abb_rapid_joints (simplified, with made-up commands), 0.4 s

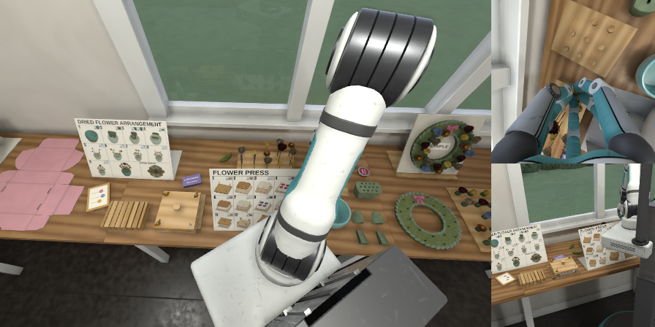R joints 57 20 128 0 11 -163, 333 -418 239, 20 -31 -93, -25 90 -36, 8, tips 0 -9 147, 14 -5 146, 9 13 146, -5 10 148, -8 -1 147. Torso joints 807. Base. Camera 3 147 943, 49 -30 -82, -52 -86 0
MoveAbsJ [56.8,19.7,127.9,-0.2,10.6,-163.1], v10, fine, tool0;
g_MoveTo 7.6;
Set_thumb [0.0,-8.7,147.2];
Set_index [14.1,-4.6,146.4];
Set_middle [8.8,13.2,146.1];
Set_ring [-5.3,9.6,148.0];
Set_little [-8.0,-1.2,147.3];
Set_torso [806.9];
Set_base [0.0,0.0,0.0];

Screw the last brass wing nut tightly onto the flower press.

MoveAbsJ [43.1,10.9,133.3,2.8,10.7,-166.0], v400, fine, tool0;
g_MoveTo 0.4;
Set_thumb [0.0,3.3,140.1];
Set_index [1.1,0.4,139.4];
Set_middle [1.4,1.7,138.7];
Set_ring [4.0,-5.4,137.0];
Set_little [7.9,2.9,136.5];
Set_base [0.0,-0.1,0.0];
